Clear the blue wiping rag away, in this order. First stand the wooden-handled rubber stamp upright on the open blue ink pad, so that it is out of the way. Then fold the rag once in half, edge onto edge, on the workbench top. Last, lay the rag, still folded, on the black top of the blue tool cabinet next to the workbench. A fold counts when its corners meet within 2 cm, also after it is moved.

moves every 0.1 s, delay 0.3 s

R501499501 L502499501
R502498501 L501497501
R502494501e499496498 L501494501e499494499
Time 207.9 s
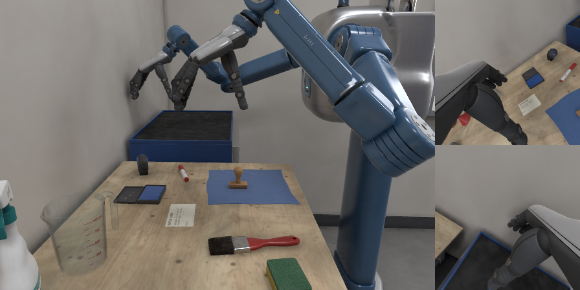C518 R433553594500600501400500506136t521485675i530648677m506649678r482650673l460647646e525544673 L502537449500600501600500494136t521515675i530352677m506351678r482350673l460353646e602549401

R501489501e499491498 L501489501e499489500
R501485501e499485498 L502485501e500485500
R502482501e499482498 L502481502e500481500
R502477501e499479497 L502477502e499477499
R501473501e498476497 L501473501e498473498
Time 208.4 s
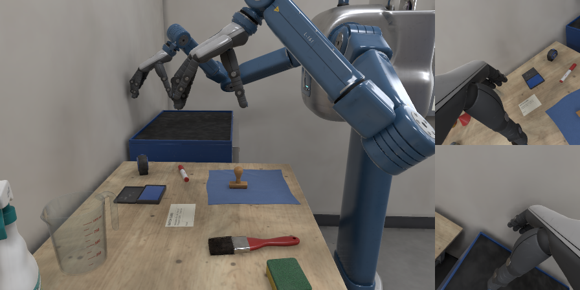C518 R433551594500600501400500506136t521485675i530648677m506649678r482650673l460647646e525542673 L501535449500600501600500494136t521515675i530352677m506351678r482350673l460353646e602547401

R501472501e498475497 L501471501e497472497
R501475501e498477497 L502474501e498474498
R502477501e499479497 L502477501e499477499
R502478501e499480497 L502479501e500478500
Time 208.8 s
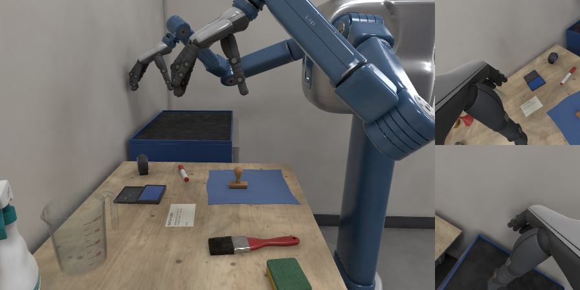C518 R433542594500600501400500506136t521485675i530648677m506649678r482650673l460647646e524533673 L501526449500600501600500494136t521515675i530352677m506351678r482350673l460353646e601538400

R501477501e499478497 L501477501e499477500
R501477501e499477498 L502477501e499476500
R502476501e499477498 L502476501e499475499
R502477502e499479498 L502477502e499477499
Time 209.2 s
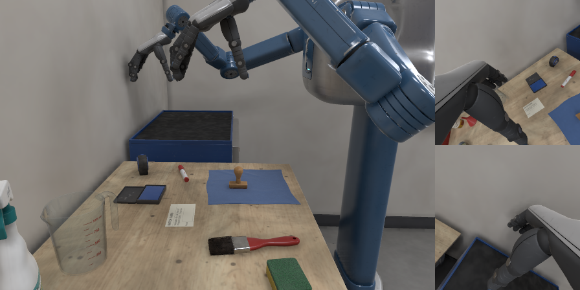C518 R433532594500600501400500506136t521485675i530648677m506649678r482650673l460647646e524524672 L501516449500600501600500494136t521515675i530352677m506351678r482350673l460353646e601529400

R502478502e499480497 L501478502e499478499
R501480501e499480497 L501480501e500478500
R501478501e499478497 L502478501e500477499
R501478501e499478498 L502477501e499477500
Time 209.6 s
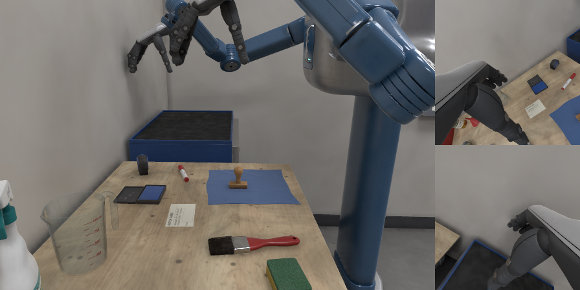C518 R433523594500600501400500506136t521485675i530648677m506649678r482650673l460647646e524515673 L502506449500600501600500494136t521515675i530352677m506351678r482350673l460353646e601519400

R502477501e499478498 L502476501e499476499
R502478501e499479497 L502478501e499477499
R502477501e499479497 L502477501e499477499
R501477501e499478497 L502477502e498476499
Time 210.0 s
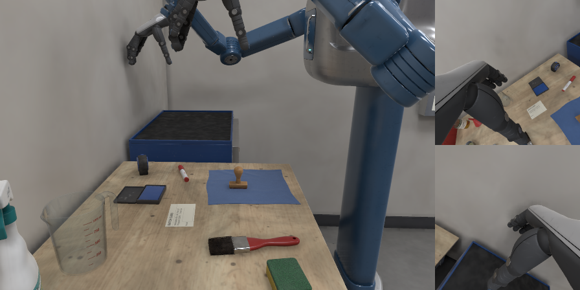C518 R433514594500600501400500506136t521485675i530648677m506649678r482650673l460647646e524506673 L501498449500600501600500494136t521515675i530352677m506351678r482350673l460353646e601511400

R501478501e499479498 L501478502e499477500
R502478502e499479498 L501478502e499477499
R502478502e499479498 L502478501e499477499
R502478501e499479497 L502478501e499478499
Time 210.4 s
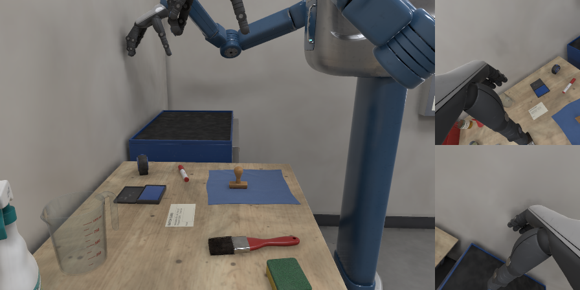C518 R433505594500600501400500506136t521485675i530648677m506649678r482650673l460647646e524497672 L502489449500600501600500494136t521515675i530352677m506351678r482350673l460353646e601502400

R502479501e499480497 L502479501e499479500
R501478501e499479497 L502478501e499477499
R501478502e499479497 L502478501e499476499
R502479501e499479497 L502478502e499477499
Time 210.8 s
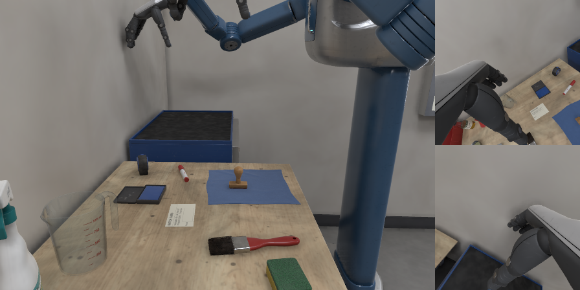C518 R433497594500600501400500506136t521485675i530648677m506649678r482650673l460647646e524488673 L501480449500600501600500494136t521515675i530352677m506351678r482350673l460353646e601493400

R502481501e500480498 L502480502e500479500
R502485501e501482498 L502484501e501483502
R501489502e500488498 L502489501e500488501
hold
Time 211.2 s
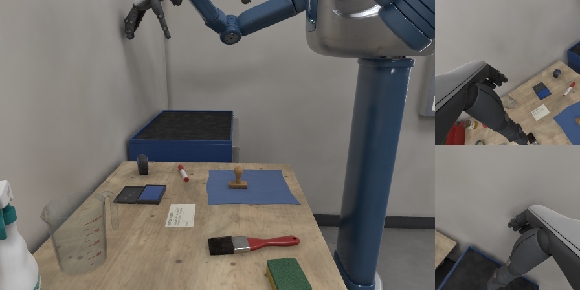C518 R433488594500600501400500506136t521485675i530648677m506649678r482650673l460647646e524480673 L501472449500600501600500494136t521515675i530352677m506351678r482350673l460353646e601484400

L501498502
hold
hold
hold
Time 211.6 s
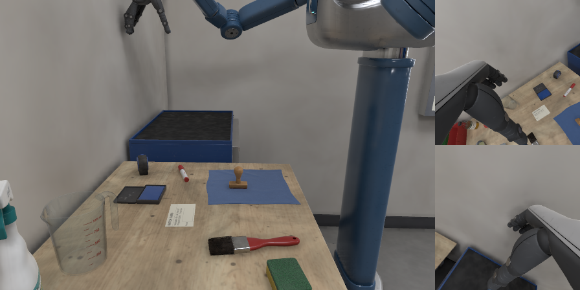C518 R433484594500600501400500506136t521485675i530648677m506649678r482650673l460647646e525475673 L502468449500600501600500494136t521515675i530352677m506351678r482350673l460353646e602480401

Rt500501500i500499500m500499500r500499500 L499506506500496500500t500499500i500501500m500501500r500501500
Rt500504501i500496501m500496500r500496500l500497502 L495516512500492500500t500496501i500504501m500504500r500504500l500503502
Rt500507501i500493501m500493500r500493500l500495503 L492526517499488500500t500493501i500507501m500508500r500508500l500505503
Rt500509501i500491501m500490500r500491500l500493504 L491533520499486501500t500491501i500509501m500510500r500510500l500507504
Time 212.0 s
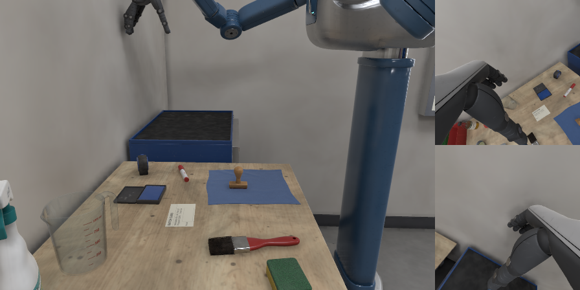C518 R433484594500600501400500506136t521485675i530648677m506649678r482650673l460647646e525475673 L501468449500600501600500494136t521515675i530352677m506351678r482350673l460353646e602480401

Rt500510500i500490500m500489500r500490500l501492504 L491540523500484501500t500490500i500510500m500510500r500510500l501508504
R502498501t500510500i500491500m500489500r500489500l501491504 L493545525500483501500t500490500i500509500m500510500r500510500l501509504
Rt500510500i500491500m500490500r500489500l500491504 L496547525500483501500t500490500i500509500m500510500r500510500l501509504e489517511
Rt500510500i500490500m500490500r500489500l500491503 L499548524500484501500t500490500i500510500m500511500r500511500l500509503e488525517
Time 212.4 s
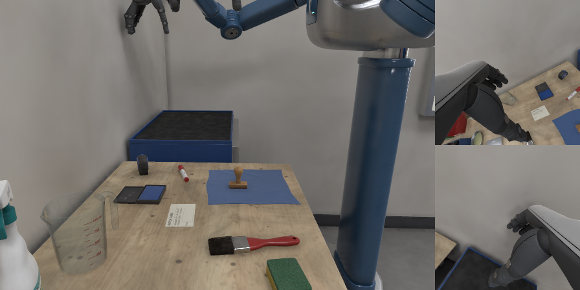C518 R433484594500600501400500506128t522492677i530640678m506642678r482642673l460642649e525475673 L498478455500600500599500510127t522508677i530360678m506359678r482358673l460358649e601480401

Rt500511500i500489500m500490500r500490500l500492502 L502549523500484501500t500489500i500511500m500511500r500511500l500508502
Rt500511500i500490500m500489500r500490500l500491501 L504549523500485501500t500489500i500510500m500511500r500511500l500508501
Rt500511500i500490500m500489500r500490500l500491500 L507549522500486500500t500489500i500510500m500511500r500510500l500509501
Rt500510500i500490500m500489500r500489500l500490500 L510549521499487500500t500490500i500510500m500511500r500510500l500510500
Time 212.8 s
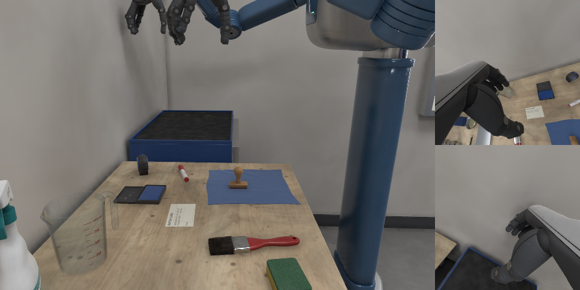C518 R433484594500600501400500506101t522505677i530627678m506628678r482628673l461630654e525474673 L495498464500600500594500534101t522495677i530373678m506372678r482372673l461370654e598487405

Rt500510500i500489500m500489500r500489500l500490500 L512549520499487500500t500491500i500505500m500505500r500505500l500505500
Rt500509500i500489500m500489500r500489500l500490500 L514549519500488500500t500498500i500505500m500505500r500505500l500504500
Rt500509500i500489500m500489500r500489500l500490500 L516548518500489499500t500498500i500504500r500503500l500504500e507528522
Rt500509500i500494500m500495500r500495500l500494500 L517548517499489499500i500502500m500501500r500503500e508525520
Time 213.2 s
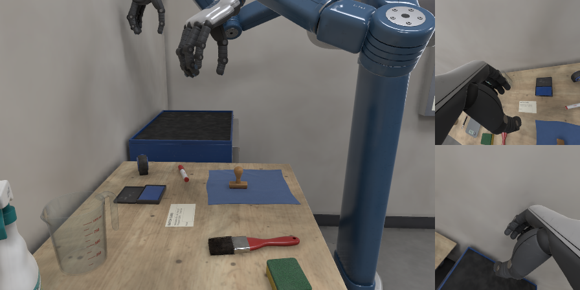C518 R433484594500600501400500506074t522519677i530614678m506614678r482615673l461617655e525474673 L497519473499600500585500553074t522481677i530386678m506387678r482385673l461382655e598500413

Rt500499500i500498500m500499500r500496500l500496500 L519548517499489500500t500491499i500505499m500502499l500502500
Rt500505499i500495499m500497499l500498500 L520548516500490500500t500498500i500501500m500501500
Rt499500500i500499500m500498500 L522548515500491500500t500497500i500502500m500502500
Rt499500500i500499500m499500500 L523546515500491500500t500503500i500498500m500500501e518519520
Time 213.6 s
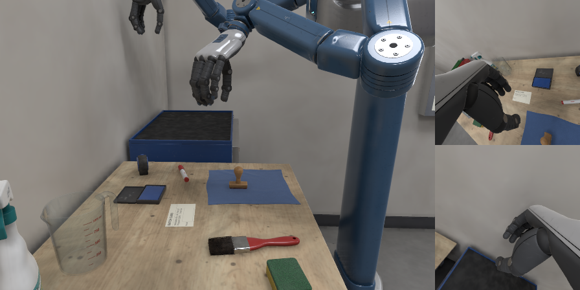C518 R433484594500600501400500506049t521530677i530601678m506601678r482601673l461605655e525474673 L503540480500600500574500567065t522477677i530391678m506391678r482390673l461388655e602512422

Rt500506499i500497499m500499500 L523543514500492500500e516517518
Rt500501500i500501500m500499500 L521539512500493500500m500499500e515515517
Rt501502500i501500500m500499500 L519535510500494500500e514513515
Rt500499501i500502501 L517528508499495500500
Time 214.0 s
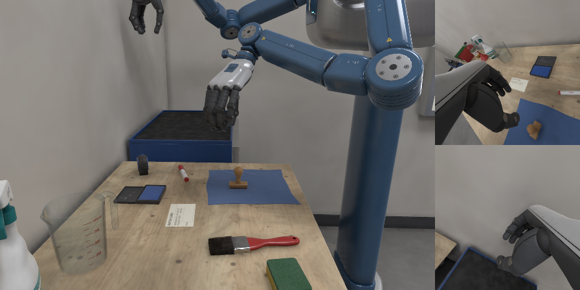C518 R433484594500600501400500506046t521531676i530599678m506599678r482600673l461603655e525474673 L511561486500600500564500577059t522473676i530393678m506393678r482391673l461388655e611521430

Ri500501500 L514522507
L510516506500498500500
L506508503
hold
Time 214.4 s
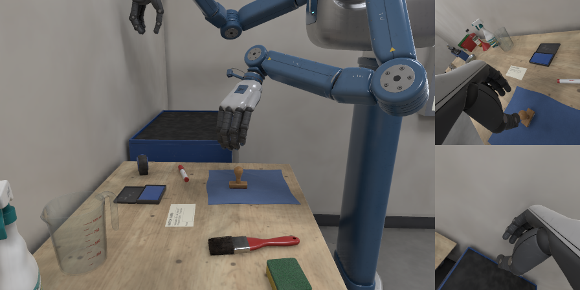C518 R433484594500600501400500506043t521534676i530598678m505599678r482600673l461603655e525474673 L519576490500600500557500582062t522475676i530392678m506392678r482391673l461388655e618526436

hold
hold
hold
hold
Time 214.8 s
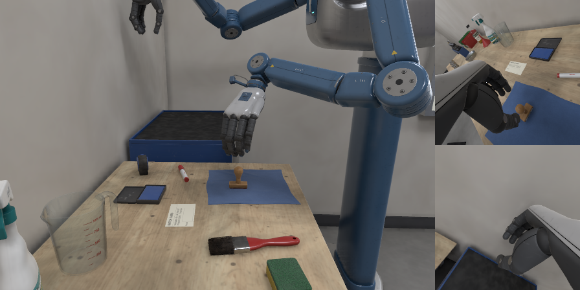C518 R433484594500600501400500506044t521534677i530599678m505599678r482600673l461603655e525474672 L521581492500600500555500583062t522475676i530392678m506392678r482391673l461388655e621527438

R502498502 L502498501
R503498503 L502497502
L502498502
hold
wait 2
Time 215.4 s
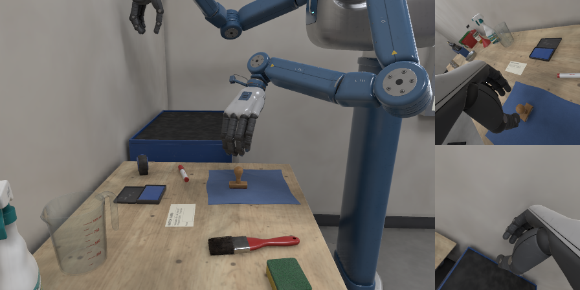C518 R434483594500600501400500506044t521534677i530599678m505599678r482600673l461603655e525474673 L521580492500600500555500583062t522475676i530392678m506392678r482391673l461388655e621527438

R502498501 L501509500t500498500i500502500m500502500r500502500l500502500
L501520500t500495500i500504500m500505500r500505500l500505500
L502527501i500504500r500505500e501503505
L502528501t500496500i500504500m500505500r500505500l500505500e500503505
L502526500t500497500i500504500m500505500r500505500l500505500e501503505
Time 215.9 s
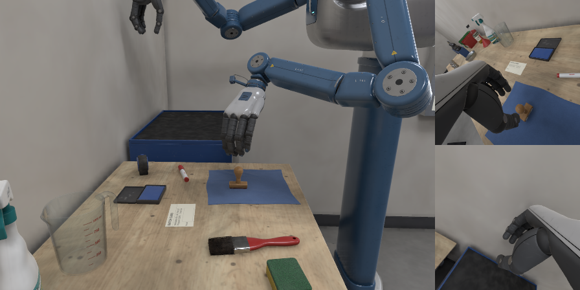C518 R434483594500600501400500506044t521534677i530599678m505599678r482600673l461603655e525474673 L521581492500600500555500583062t522475676i530392678m506392678r482391673l461389655e621528438

L502521500t500497500i500504500m500505500r500505500l500505500e501503505
L501515501t499497500i500504500m500505500r500505500l500505500e499503505
L501511501t499497500i500504500m500505500r500505500l500505500
L502506501t500497500i500504500m500505500r500505500l500505500
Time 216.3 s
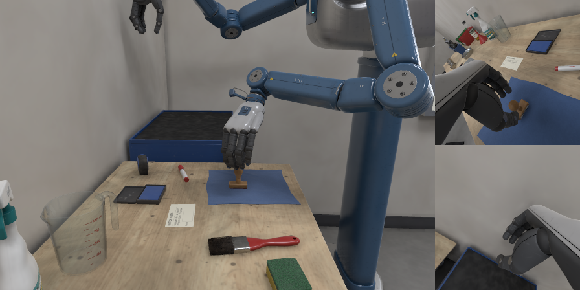C518 R434483594500600501400500506044t521534677i530599678m505599678r482600673l461603655e525474673 L522593492500600500555500583050t522470676i530398678m506399678r482398673l461396655e623529439

Lt500496500i500504500m500505500r500505500l500505500
Lt500496500i500504500m500505500r500505500l500505500
Lt500496500i500504500m500505500r500505500l500505500
Lt500496500i500504500m500505500r500505500l500505500
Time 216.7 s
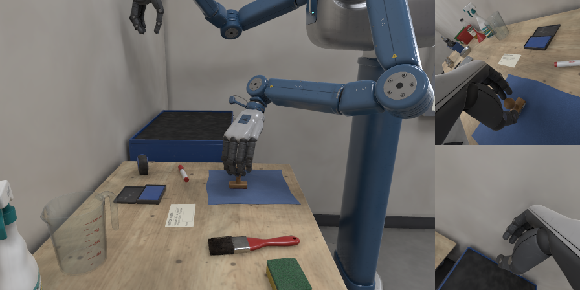C518 R434483594500600501400500506044t521534677i530599678m505599678r482600673l461603655e525474673 L522599491500600500555500583041t521466676i530403678m506405678r482405673l461402655e624529440

Lt500496500i500504500m500505500r500505500l500505500
Lt500496500i500504500m500505500r500505500l500505500
Lt500496500i500504500m500501500r500505500l500505500
Lt500501500i500504500r500505500l500506500
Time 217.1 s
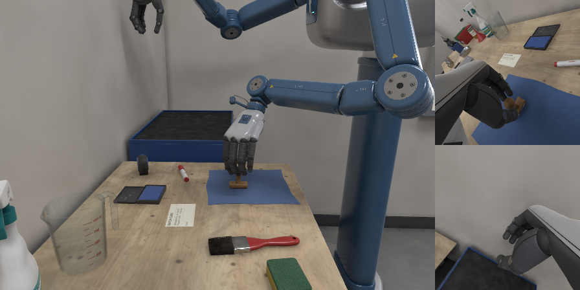C518 R434483594500600501400500506044t521534677i530599678m505599678r482600673l461603655e525474673 L522599492500600500555500583031t521462676i530408678m506412678r482411673l461408655e624529440

Li500504500r500505500l500506500
R503500501 L501498501i500504500r500505500l501506500
R508502497 L500495501500501500500i500505500r500505500l501506500
R515505492500499500500 L500492500500502500500i500505500r500505500
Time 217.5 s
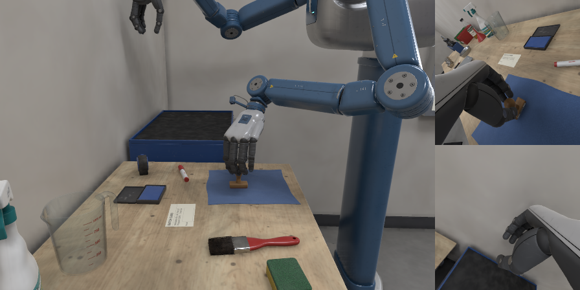C518 R434483594500600501400500506044t521534677i530599678m505599678r482600673l461603655e525474673 L522599492500600500555500583025t522459677i529413678m506413679r482417673l460415655e624529440

R523509486 L500488500500504500500t500493499i500502499m500502499r500498500l500496500
R529512481500498500500 L499486500500505500500t500489498i500502499m500504499r500497500l500495500
R536516477500498500500 L495482499500508500500
R540519474500497500500 L492481498500510500500t500501501i500499501m500500501r500502500l500502500
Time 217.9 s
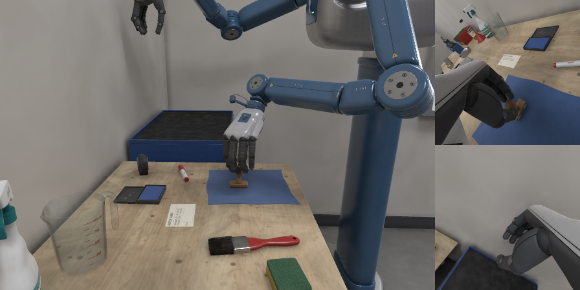C518 R436485593500600501400500505044t521534677i530599678m505599678r482600673l461603655e525476673 L521597492500600500556500583024t521461677i530418678m506414678r482424673l461423655e623529440

R542522472e507518492 L488481498500511500500t500501502i500502501m500502501r500505500l500505500e486486482
R542523472500498499500 L485483497500512500500t500499501i500503500m500504500
R542525473500497499500 L481484496500514500500t500495500i500506500m500505500
R542526474 L479485496501515500500t500494500i500505500m500505500
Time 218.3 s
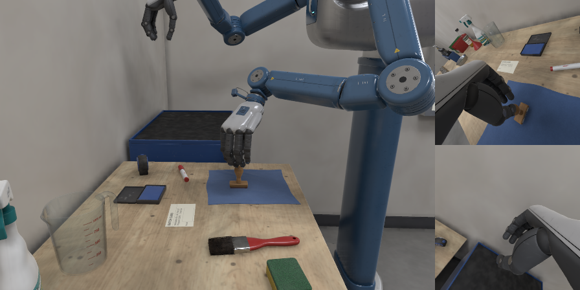C518 R450491583499600501400499502044t521534677i530599678m505599678r482600673l461603655e528483671 L519591491500600500565500576012t522452675i530419678m506417677r482421673l461418655e622525435

R542527474500498498500 L475485496501516501500t500495500i500505500m500505500
R542527474500498498500e508520486 L471486495500518501500t500495500i500503500m500505500
R539528475e508519487 L469489493500519501500t500495500
R538528476499499499500e509519487 L467491493501519500500t500495500
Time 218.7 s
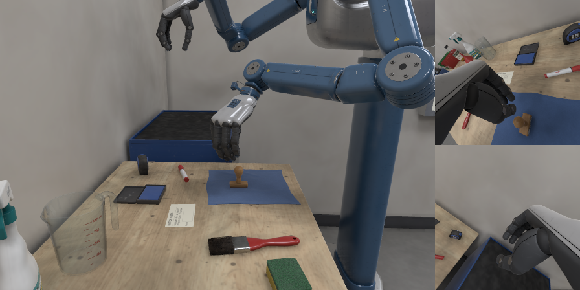C518 R467502571498600501400498499044t521534677i530599678m505599678r482600673l461603655e532492667 L512585489501600500578500562005t522450676i530424678m506422678r482426673l461423655e616518427

R536527478499499499500 L465493493501518500500t500495500
R534527480500499499500 L464493493501518501500t500494498i500504498m500502499
R532526481 L465494493501519501500t501489496i500507497m500503498e479479487
R531526481500499500500 L465496493501519501500t500496498i500504498m500501499e478480489
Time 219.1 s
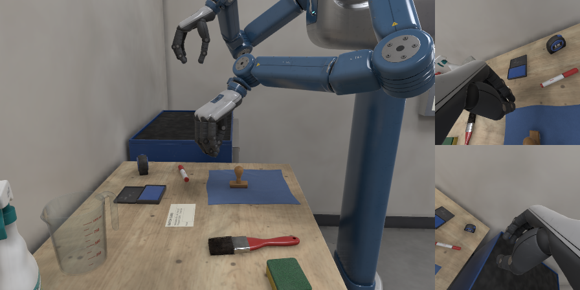C518 R483514560499600500400499497044t521534677i530599678m505599678r482600673l461603655e536500662 L499581486501600499592499539000t522444677i530426679m506427678r482426673l461423655e608510419

R532528482 L464497492501519501500t500498499i500502499
R533530481 L465499493502519501500
R535533480499499499500 L465499492502518502500
R536535479e516519486 L467502493501518502500
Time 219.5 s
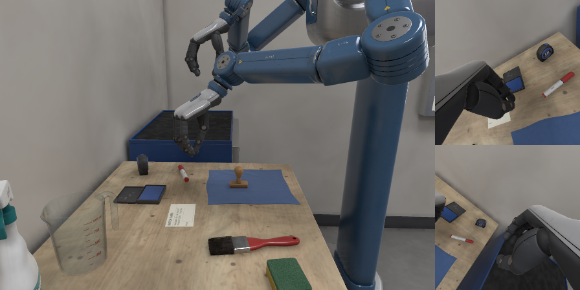C518 R496525551499600500400499496044t521534677i530599678m505599678r482600673l461603655e540508656 L483579483501600499599499513000t521441676i530426678m506428677r482426673l461423655e598502414

R536537479e516518486 L470503494501517501500
R535537480500500500500e517518484 L473505495501516501500
R535539481e519518485 L476507495501514501500
R534540481e520518485 L480509496501513501500
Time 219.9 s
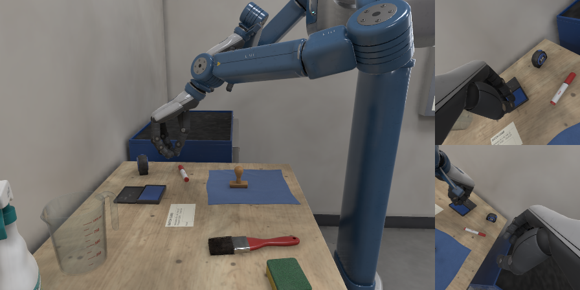C518 R510540542500600500400500495044t521534677i530599678m505599678r482600673l461603655e547516651 L469580480501600499599499486000t521442676i530426678m506428677r482426673l461423655e589496413

R534540481499501500500e520518485 L483510497501511501500
R532540483e520517486 L487512498501510501500
R529538485e519514487 L491513499501508501500
R526534486500501500500e518512488 L494512500500507501500
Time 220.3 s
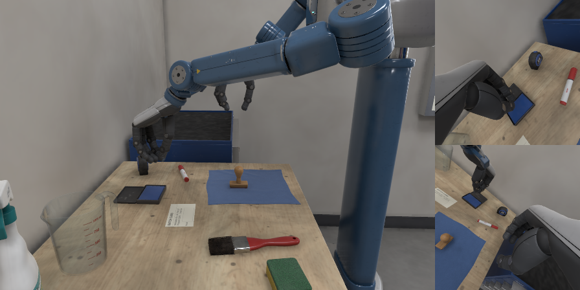C518 R524556533500600501400500496044t521534677i530599678m505599678r482600673l461603655e555524645 L458583477501600499593499465000t521442676i530426678m506428677r482426673l461423655e580494415

R522529489e516510489 L497511500500505501500
R519524491e513508491 L499509501500503501500
R514519494499500499500e509506494 L500507501500502501500
R510513496e506504496 L500504502
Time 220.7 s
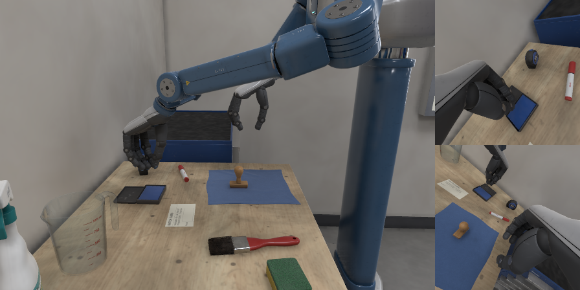C518 R536573526500600501400500497044t521534677i530599678m505599678r482600673l461603655e563531639 L453589476501600500588499453000t521442676i530426678m506428677r482426673l461423655e574494418

R506506499 L501502501500501500500
hold
R501499501
hold
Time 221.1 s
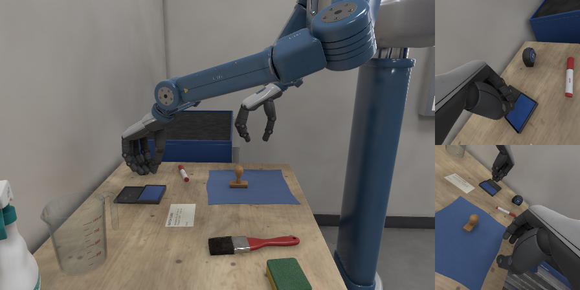C518 R541582523500600500400500498044t521534677i530599678m505599678r482600673l461603655e568534637 L452592476500600500586500449000t521442676i530426678m506428677r482426673l461423655e573496419

hold
hold
hold
R500499501
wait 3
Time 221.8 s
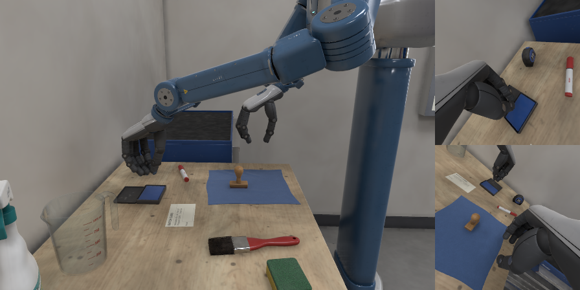C518 R542582523500600500400500498044t521534677i530599678m505599678r482600673l461603655e568534637 L452593476500600500586500449000t521442676i530426678m506428677r482426673l461423655e573496419

L511492503500503500500t500501500i500499500m500496501r500497500l499497500
L521486505500507500500t500515501i500492500m499482502r500490500l499488502
L531481507500510500500t500527501i501474501m500467501r500473501l497473501
L539481510500513500500t500533501i499467501m500474501r500470501l501474500
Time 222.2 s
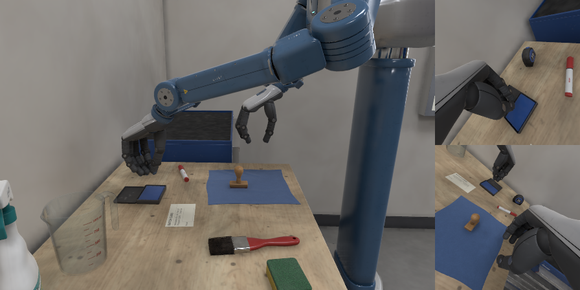C518 R542582523500600500400500498044t521534677i530599678m505599678r482600673l461603655e568534637 L452593476500600500586500449000t521442676i530426678m506428677r482426673l461423655e573496419

L546481511500516500500t500523500i499476500m501486499r500480500l501482499
L550482512501517499500i499487499m500490499r500488499l502487498
L552485513501518498500r500493499
L552489513501519498500
